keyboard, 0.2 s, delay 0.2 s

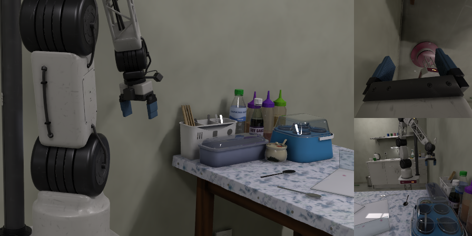R -108 356 1882, 16 98 12, 82 -7 -57, 94. Camera 558, 1 19 98, 100 -4 0

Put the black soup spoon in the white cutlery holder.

> d45 f4 w1 i2 e2 l1 x40
